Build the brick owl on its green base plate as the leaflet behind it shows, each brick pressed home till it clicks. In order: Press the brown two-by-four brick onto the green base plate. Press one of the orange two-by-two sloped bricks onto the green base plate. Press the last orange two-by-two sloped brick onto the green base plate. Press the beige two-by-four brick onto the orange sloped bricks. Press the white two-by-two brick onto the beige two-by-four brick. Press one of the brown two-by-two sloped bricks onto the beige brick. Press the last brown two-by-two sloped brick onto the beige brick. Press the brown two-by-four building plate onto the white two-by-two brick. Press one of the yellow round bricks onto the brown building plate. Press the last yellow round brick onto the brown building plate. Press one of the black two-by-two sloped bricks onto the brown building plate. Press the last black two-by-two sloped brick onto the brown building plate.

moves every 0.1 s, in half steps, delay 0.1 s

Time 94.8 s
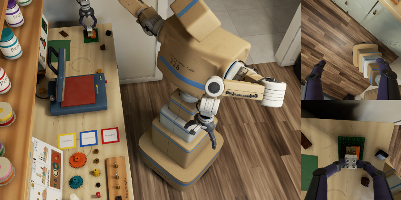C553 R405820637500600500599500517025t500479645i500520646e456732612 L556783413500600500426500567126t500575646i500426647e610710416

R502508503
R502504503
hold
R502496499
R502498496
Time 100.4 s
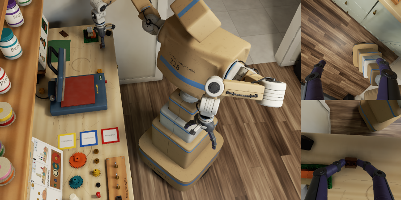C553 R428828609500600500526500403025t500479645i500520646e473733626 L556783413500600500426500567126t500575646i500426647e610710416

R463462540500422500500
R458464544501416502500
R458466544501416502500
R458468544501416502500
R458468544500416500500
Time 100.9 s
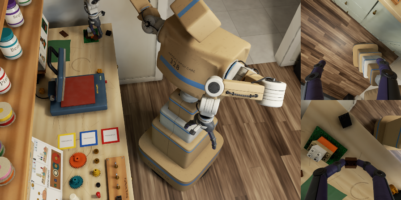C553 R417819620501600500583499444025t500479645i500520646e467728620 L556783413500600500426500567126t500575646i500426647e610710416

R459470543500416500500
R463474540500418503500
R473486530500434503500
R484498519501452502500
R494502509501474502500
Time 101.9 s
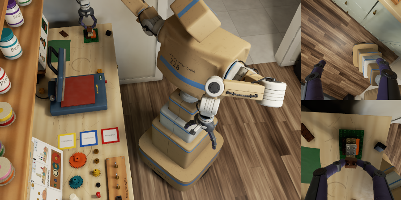C553 R406815630500600500599500517025t500479645i500520646e458726612 L556783413500600500426500567126t500575646i500426647e610710416

R503516500
R504534499
R503534500500498500500
R502518503
R502506503
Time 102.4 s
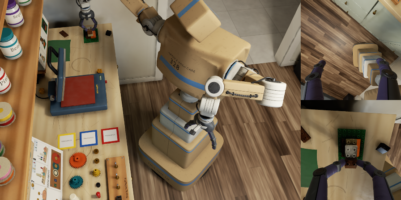C553 R406821631500600500599500517025t500479645i500520646e457730613 L556783413500600500426500567126t500575646i500426647e610710416

R502502503
R501500502
R502498499
R502498496
R505498496
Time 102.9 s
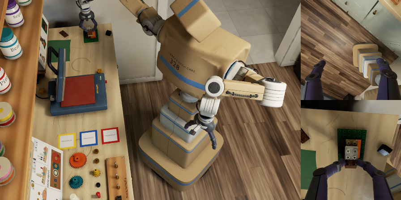C553 R406822631500600501598500517025t500479645i500520646e457731613 L556783413500600500426500567126t500575646i500426647e610710416

R506498498
R508498501
R505498504
hold
R501498502
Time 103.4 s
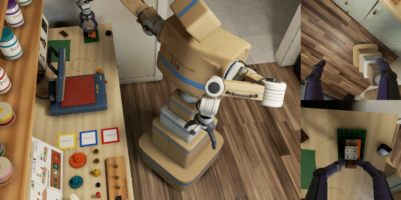C553 R406822631500600500598500517025t500479645i500520646e457730613 L556783413500600500426500567126t500575646i500426647e610710416

R500500500
R502506499
R502512499
R503514500
R503514500
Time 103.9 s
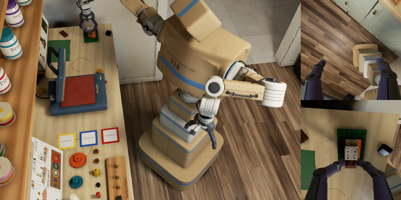C553 R406823631500600501599500517024t500480645i500521646e457731613 L556783413500600500426500567126t500575646i500426647e610710416

hold
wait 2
R503506500t500515495i500476491
R503498500t500499500i500499500
R502498499t500498500i500502500
R502496499t500496500i500503500
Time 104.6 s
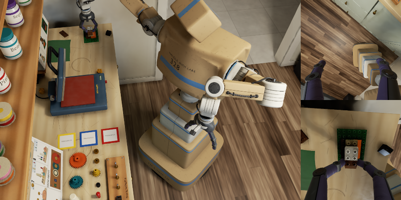C553 R406823631500600501598500517027t500478645i500522646e457731613 L556783413500600500426500567126t500575646i500426647e610710416

R504482499t500491500i500509500
R504466495t500489501i500510500
R501456472t500494501i500508500
R498458447i500503500
R495468429
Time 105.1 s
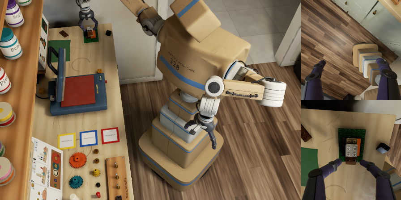C553 R405816627500600501598500517048t500468646i500532646e458726611 L556782413500600500426500567126t500575646i500426647e610710416

R494482425
R495490434
R499492456
R500494477
hold
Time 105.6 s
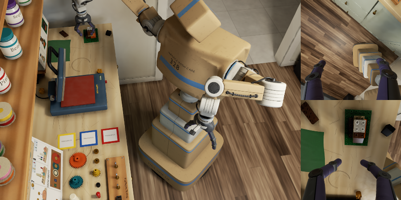C553 R404813611500600501598500517047t500468646i500532646e457723608 L556783413500600500426500567126t500575646i500426647e610710416

hold
hold
B498497502
B493490508
R504498502 B487480517
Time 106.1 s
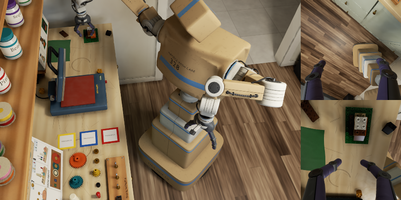C553 R403813611500600501598500518047t500468646i500532646e456723609 L556783413500600500426500567126t500575646i500426647e611710419

B482470525
B478463531
B475458535
B474458535
B475459534
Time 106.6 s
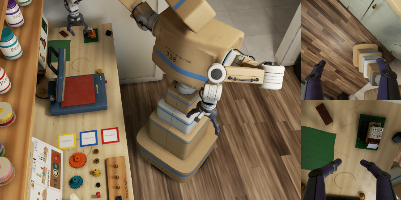C553 R389813614500600500596500528047t500468646i500532646e440723618 L562782433500600500419500559126t500575646i500426647e615710446

B479465529
B484473523
B490484514
hold
hold
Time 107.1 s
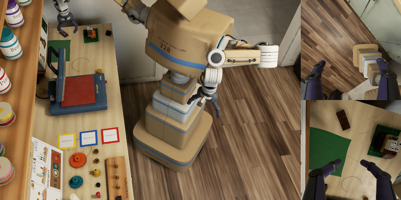C553 R377813615500600500593500536047t500468646i500532646e430723622 L564783449500600500415500552126t500575646i500426647e617711463

hold
hold
hold
hold
hold
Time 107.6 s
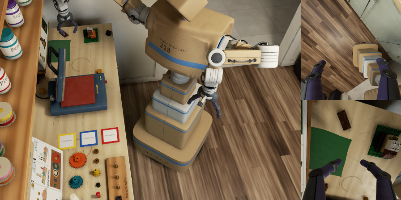C553 R377813615500600500593500536047t500468646i500532646e430723622 L564782449500600500415500552126t500575646i500426647e616710463

R502498486t500496500i500503500
R499504466t500484500i500515500
R497510442500498500500t500474500i500526500
R493512423
R492514409500498500500
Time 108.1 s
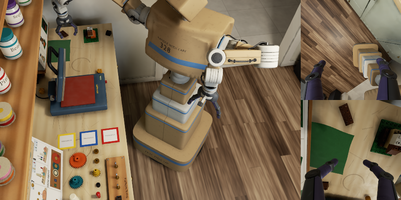C553 R376815606500600501593500536084t500449647i500549647e427725617 L564783449500600500415500552126t500575646i500426647e616710463

R493516403498498501500
R493514403498498501500
R490514400498498501500
R490516400498498501500
R490516403498496501500
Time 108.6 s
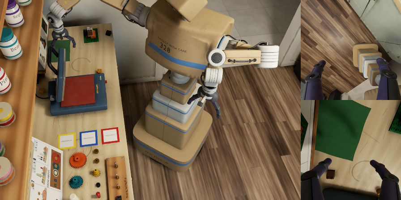C553 R373820580500600501593500538100t500442646i500558646e421728600 L564783449500600500415500552126t500575646i500426647e616710463

R492516406
R493516413497498500500
R495518436
R499518461497498502500
R501510484
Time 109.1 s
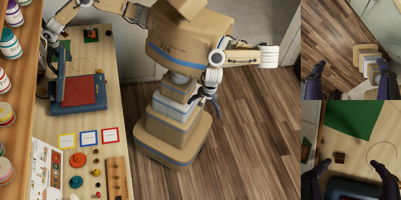C553 R371826559501600501592499540100t500442646i500558646e418733583 L564783449500600500415500552126t500575646i500426647e617710463

hold
hold
R503494500500500500500
R503496500
hold
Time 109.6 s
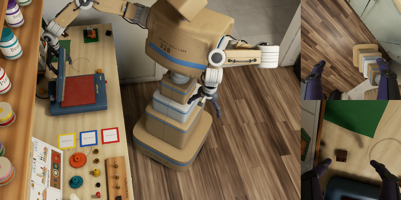C553 R371827557500600500592500540100t500442646i500558646e418733583 L564783449500600500415500552126t500575646i500426647e617710463

R504498502
R504510502
R504524502
R504532502
R506528501
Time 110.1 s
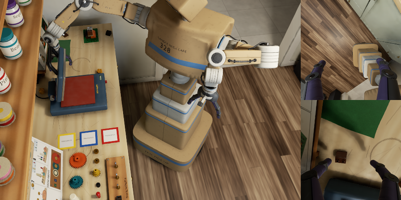C553 R371831558500600500592500540100t500442646i500558646e417736583 L564783449500600500415500552126t500575646i500426647e617710463

R508514504
R512502506
R519496508
R524496509
R528496511
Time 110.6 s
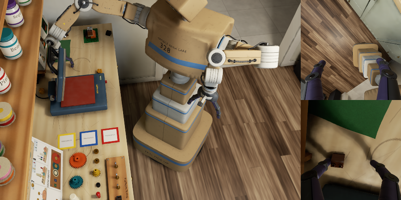C553 R373834559500600500592500540100t500442646i500558646e417735586 L564783449500600500415500552126t500575646i500426647e617710463

R527496513
R522496509
R515496506
R507490502
R500482500
